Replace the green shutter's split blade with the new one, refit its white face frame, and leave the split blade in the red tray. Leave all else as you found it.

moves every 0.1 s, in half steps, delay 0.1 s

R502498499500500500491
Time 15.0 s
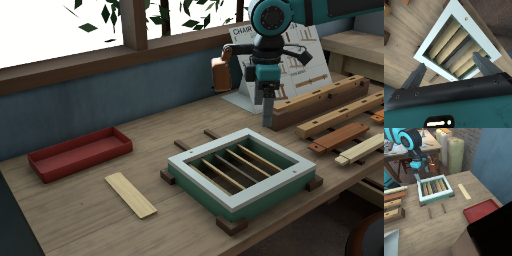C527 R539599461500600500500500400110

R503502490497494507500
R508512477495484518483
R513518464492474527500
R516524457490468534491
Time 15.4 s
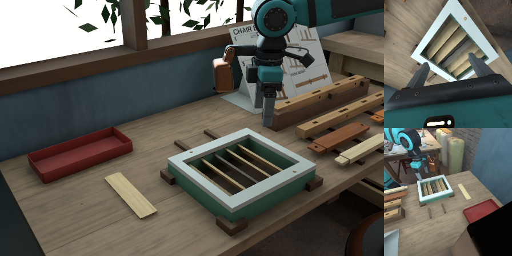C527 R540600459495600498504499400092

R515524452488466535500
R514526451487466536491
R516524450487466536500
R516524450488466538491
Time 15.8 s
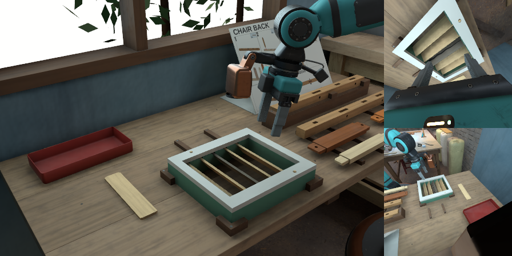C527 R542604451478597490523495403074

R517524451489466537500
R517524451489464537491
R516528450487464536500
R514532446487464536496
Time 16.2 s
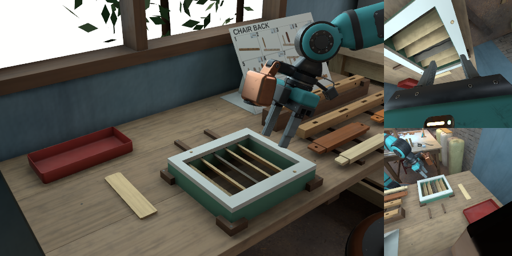C527 R544608444462590479542496409056

R504550446489470532500
R493570449491476526500
R487568460493484517500
R490548475
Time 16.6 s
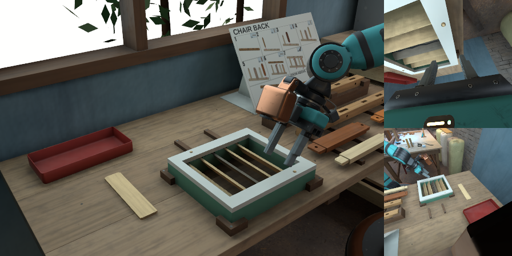C527 R545617435453581467557499418052

hold
hold
hold
hold
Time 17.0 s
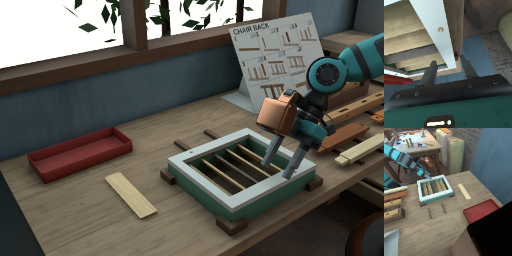C527 R543621433451580464559500419052

hold
hold
hold
R503496500
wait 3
R500500497501500502500
R493514493
R486528488
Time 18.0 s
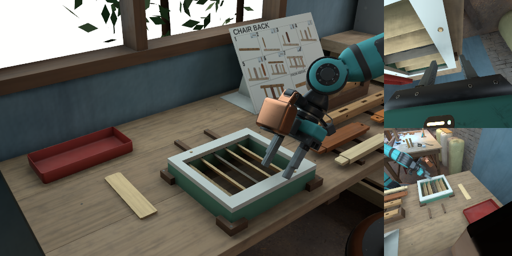C527 R543621433451579464559500419052

R485538489
R490538492
R498526497
hold
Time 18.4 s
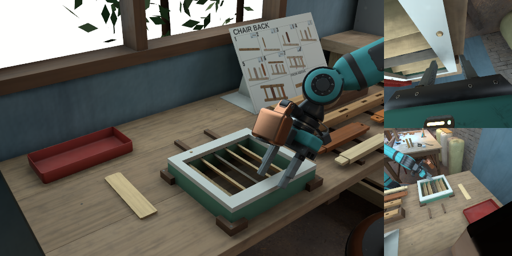C527 R541627431451579464559500419052

hold
hold
hold
R500498500500500500460
R500498500500500500460
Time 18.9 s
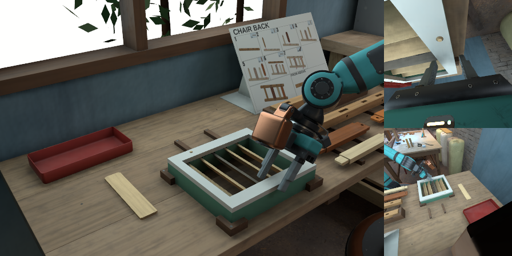C527 R541628431451579464559500419052

R500498500500500500460
R502498499500500500490
R502498499500500500490
R502498499500500500490
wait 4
R503490500
R503480500
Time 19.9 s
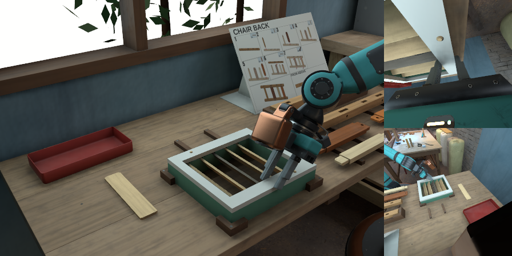C527 R541628431451580465559500419031

R503468500
R503460500501500502500
R503448500
R501440502
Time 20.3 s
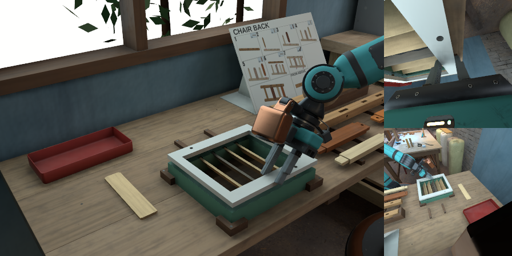C527 R541623431451580464559500419031

R501450502
R501468502
R502486499501500502500
hold
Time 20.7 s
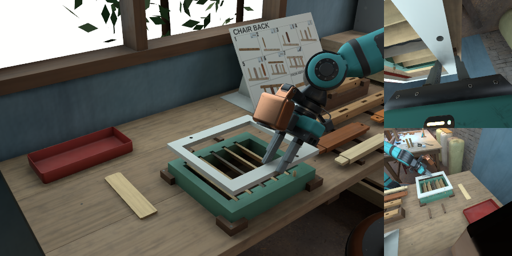C527 R541617431451579464559500419031

hold
hold
R477496541
R454496581500500500500
R434496615
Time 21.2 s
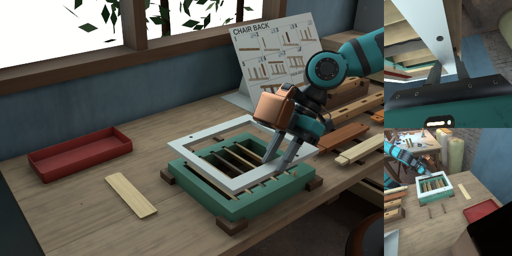C527 R541617432451579464559500419031

R429498628499500498500
R428496631
R427496632
R427496632500502500500
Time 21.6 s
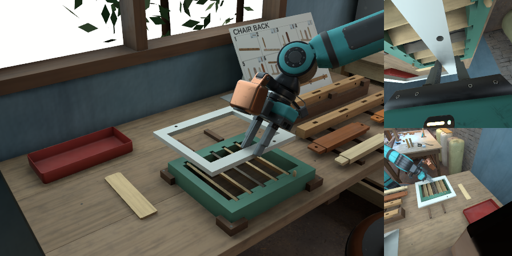C527 R530617450452579463559498419031

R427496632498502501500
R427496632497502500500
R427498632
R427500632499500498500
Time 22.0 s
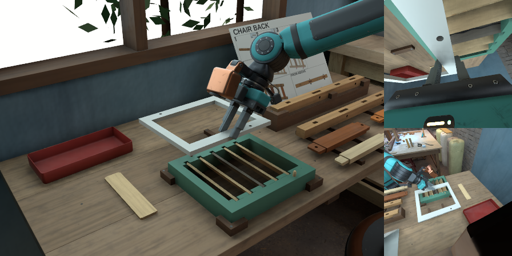C527 R518617471452579462559497419031

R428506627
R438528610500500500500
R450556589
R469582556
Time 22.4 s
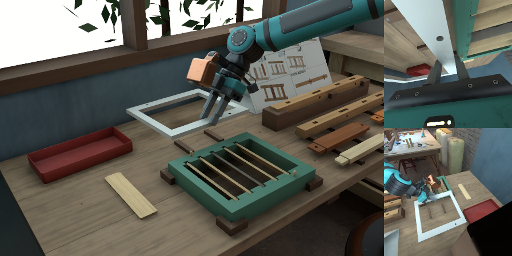C527 R507618491453579461559495419031

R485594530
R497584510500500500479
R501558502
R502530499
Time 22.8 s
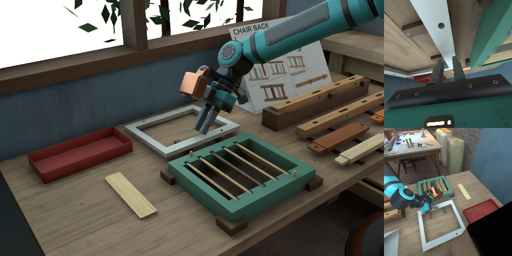C527 R502632498453579461559495419019

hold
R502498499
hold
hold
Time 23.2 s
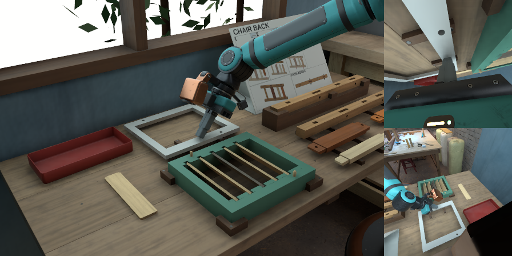C527 R502634498453579461559495419000

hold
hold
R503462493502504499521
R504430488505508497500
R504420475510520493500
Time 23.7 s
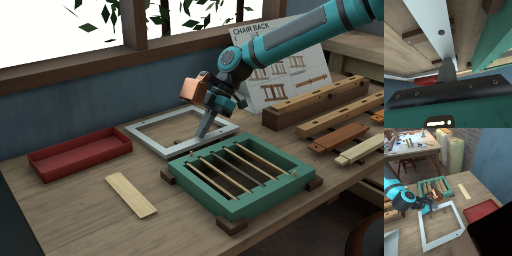C527 R502634498453579461559495419003

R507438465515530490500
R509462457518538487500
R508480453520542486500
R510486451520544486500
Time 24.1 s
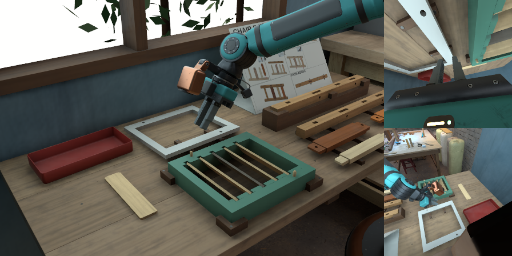C527 R503624494453584472547497412021

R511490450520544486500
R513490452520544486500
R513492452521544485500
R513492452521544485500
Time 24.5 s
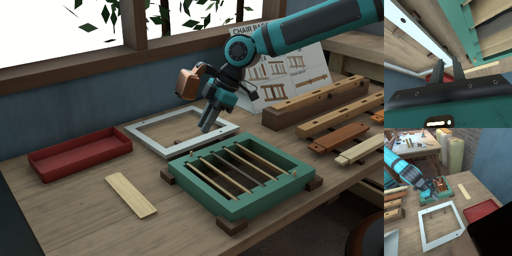C527 R505622486456589492525504403021

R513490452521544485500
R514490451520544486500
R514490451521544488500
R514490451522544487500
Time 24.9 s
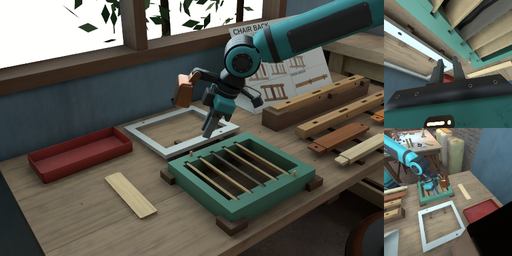C527 R507621478465593514500515401021

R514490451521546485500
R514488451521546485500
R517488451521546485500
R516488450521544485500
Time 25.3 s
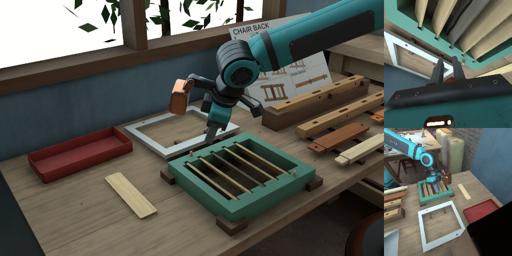C527 R509620471476593530481525405021

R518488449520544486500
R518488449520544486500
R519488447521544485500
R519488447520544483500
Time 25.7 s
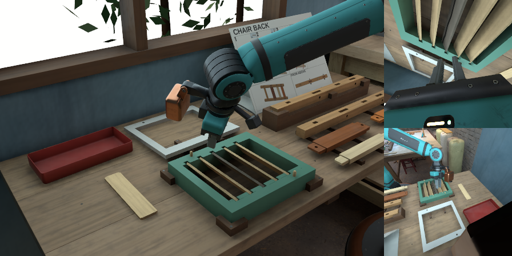C527 R511619463492590543461537416021

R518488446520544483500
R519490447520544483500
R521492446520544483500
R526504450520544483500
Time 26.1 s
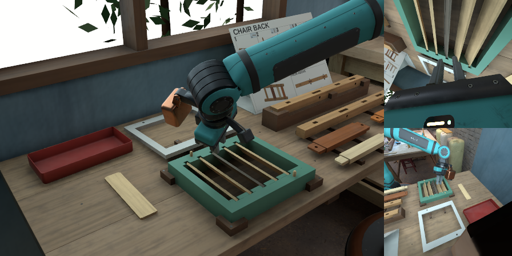C527 R514617455511584553446549432021

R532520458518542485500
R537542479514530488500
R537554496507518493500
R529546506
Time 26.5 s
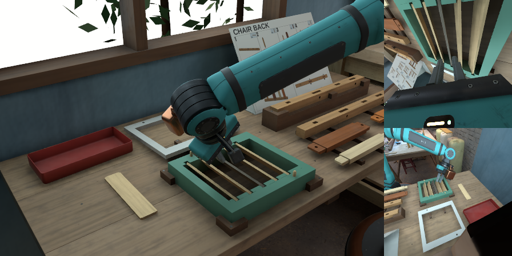C527 R518620448529577556437560450021

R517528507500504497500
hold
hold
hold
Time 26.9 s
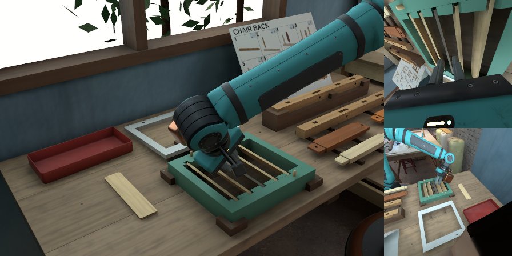C527 R521626449533576556437562454021

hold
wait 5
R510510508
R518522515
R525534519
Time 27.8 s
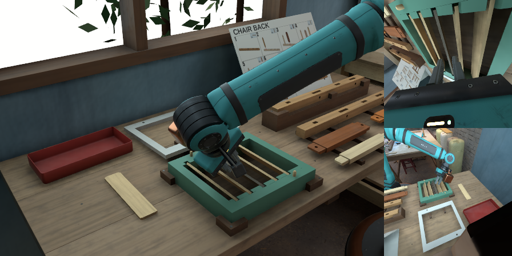C527 R522626449533576556437562454021

R527538520
R524534517
R520528515
R514516510
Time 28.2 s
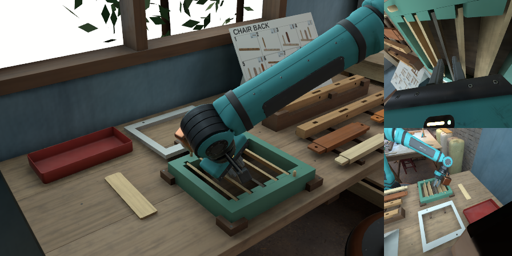C527 R525632452533576556437562454021

hold
hold
hold
R503498500500502503479
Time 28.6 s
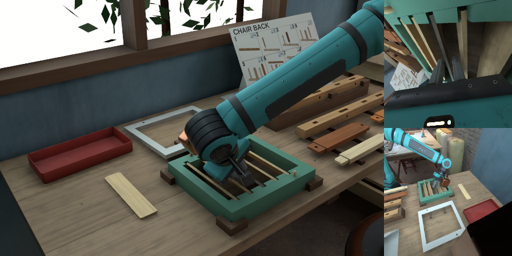C527 R527634453533576556437562454021

hold
hold
R501498502500500500500
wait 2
R495488496
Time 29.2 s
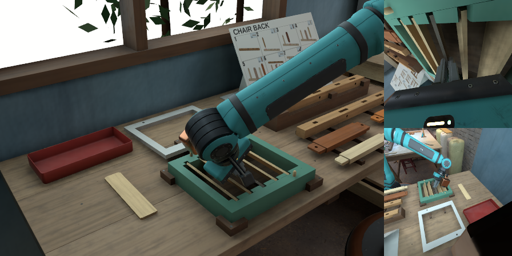C527 R527634453533576556436562454006

R489476491
R477460482
R469448477
R463438472
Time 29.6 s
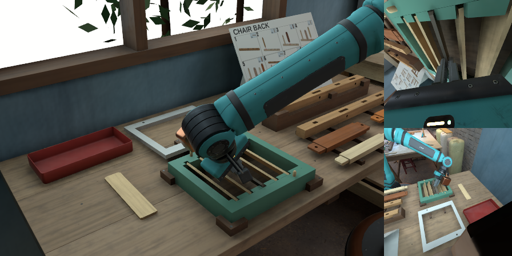C527 R525631451533576556436562454006

R462436473
R471450479
hold
hold
